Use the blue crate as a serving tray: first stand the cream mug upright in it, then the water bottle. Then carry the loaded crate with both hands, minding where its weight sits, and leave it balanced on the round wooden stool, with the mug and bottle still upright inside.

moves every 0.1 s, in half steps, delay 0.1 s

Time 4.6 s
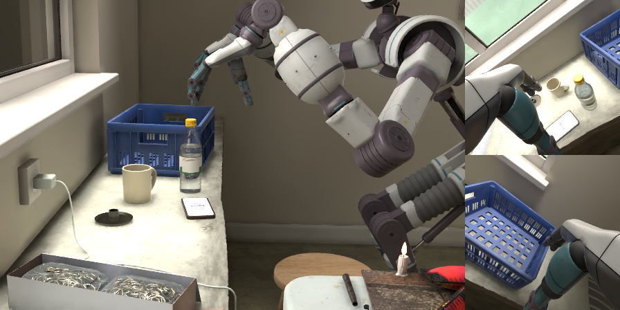C515 R489575801500600500400500501119t521486652i530630654m506630655e564571893 L495572646500600500600500499119t521513652i530370654m506370654e597596615

hold
L486508502500504500500t500497501i500503501m500504500e503488492
L465520504500510500500t500493501i500507501m500507500e503478486
L442532506500514500500t500490501i500510501m500510500e486488502
L421542508500520500500t500494502i500503501m500503500
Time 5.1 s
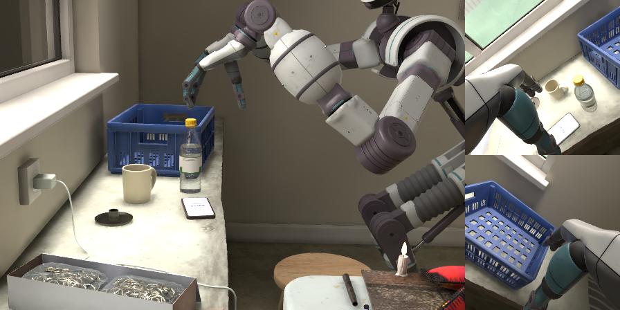C515 R490575801500600500400500501119t521486652i530630654m506630655e564571893 L490575647501600500600499494113t522509653i530376655m506375654e597593613

L409550511501524502500t500483503i500510502m500507501
L408554512501524502500t500499500i500501500m500502500
L408552512501524502500t500493501i500504500m500504500
L408550512499524503500t500483500i500508501m500506500
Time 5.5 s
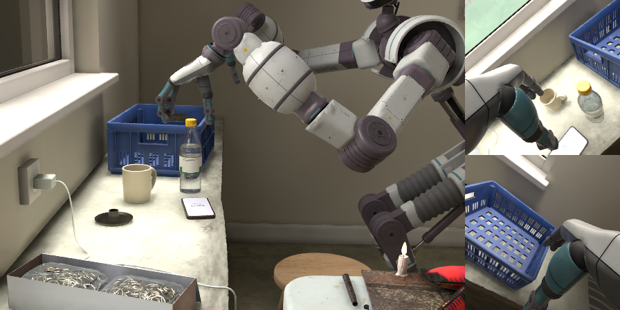C515 R489575801500600500400500501119t521486652i530630654m506630655e564571893 L471585649502600500597499477096t522498655i530383656m506381655e587594620

L408552512499524503500t500506499i500496499m500499500
L409556511499522503500t500507499i500496499m500499500
L413560510500522504500t500514498i500494498m500496500
L419562509500520504500
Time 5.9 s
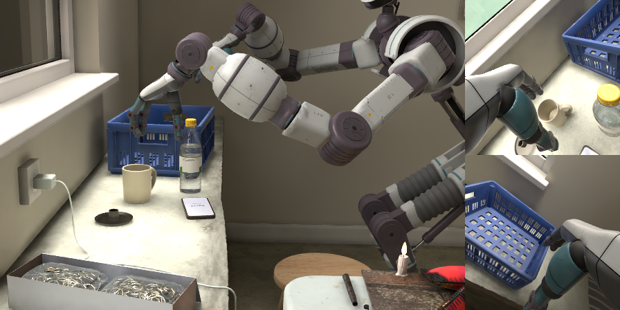C515 R489575801500600500400500501119t521486652i530630654m506630655e564571893 L451597652502600500592499460099t521500655i530381655m506382655e574593630

L434558508499516503500
L451546507499512503500
L472528505499508503500
L490512502
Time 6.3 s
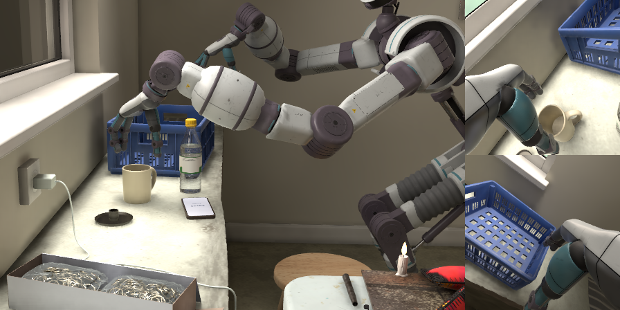C515 R489575801500600500400500501119t521486652i530630654m506630655e564571893 L438608653501600500587499450102t521503654i530381655m506381655e565591640

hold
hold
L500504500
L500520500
